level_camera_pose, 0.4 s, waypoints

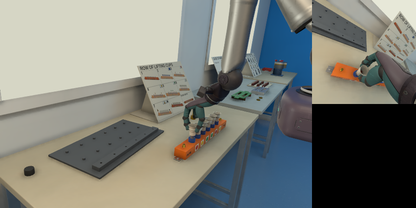R 159 327 788, 0 100 0, -65 0 76, 23, tips 15 27 124, 24 64 126, 6 66 125, -10 43 56, -22 42 51. Base. Camera 418, 2 29 96, 100 -6 0
R540582447500600500435500576023t500500500i500500500m500500500r500500500l500500500 B500500500

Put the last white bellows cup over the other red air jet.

R540584447500600500435500576007t504518495i498488496m500493497
